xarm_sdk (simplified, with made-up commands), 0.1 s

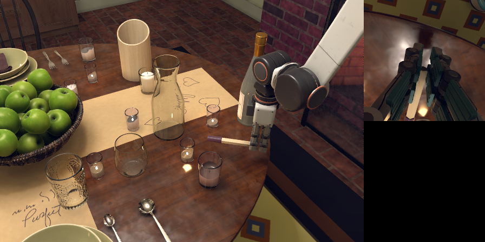R 563 158 73, -1 0 -100, -89 45 0, 12. Camera -107 544 778, 75 -18 -64, -23 -97 -1
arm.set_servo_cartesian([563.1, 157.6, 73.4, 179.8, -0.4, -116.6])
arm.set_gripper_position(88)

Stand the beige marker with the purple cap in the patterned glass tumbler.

arm.set_servo_cartesian([562.5, 157.6, 94.9, 179.9, -0.2, -116.6])
arm.set_gripper_position(0)
